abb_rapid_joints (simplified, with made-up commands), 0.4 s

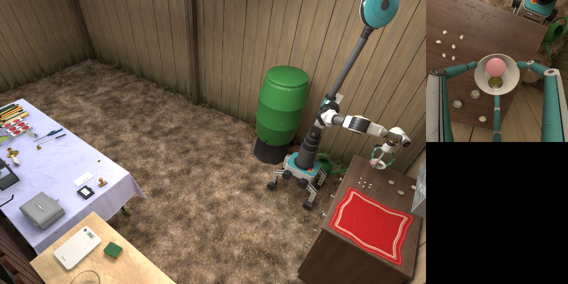R joints -38 139 38 104 -62 66 144, 524 -192 903, 1 0 -100, 21 98 0, 99, tips 0 -56 199, 48 28 199, -48 28 199. Torso joints 246. Base. Camera 318 -1940 2292, -44 59 -68, 80 61 0
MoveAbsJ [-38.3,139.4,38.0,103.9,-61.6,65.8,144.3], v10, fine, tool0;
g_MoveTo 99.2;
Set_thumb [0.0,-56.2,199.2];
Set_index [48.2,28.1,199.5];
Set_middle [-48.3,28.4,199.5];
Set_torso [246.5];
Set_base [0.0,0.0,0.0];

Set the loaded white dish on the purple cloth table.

MoveAbsJ [-36.6,139.4,38.4,103.5,-60.2,67.6,143.6], v50, fine, tool0;
g_MoveTo 84.2;
Set_thumb [0.0,-46.8,198.9];
Set_index [35.7,20.8,198.7];
Set_middle [-34.8,19.8,198.8];
